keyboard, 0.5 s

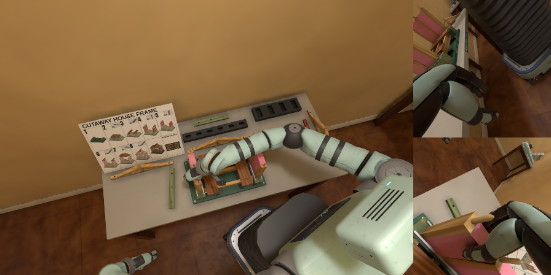R -67 967 267, 4 98 20, -95 10 -29, 24, tips 14 14 106, 16 51 104, 5 51 104. L -259 1111 -47, 0 100 0, -83 0 -56, 31, tips 13 -17 105, 18 -61 106, 4 -61 105. Base. Camera 1175, -2 91 42, 100 2 0

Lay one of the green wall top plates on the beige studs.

R> r23 w1 z19 thumb -1 -2 -1 index 1 14 1 middle -1 14 1
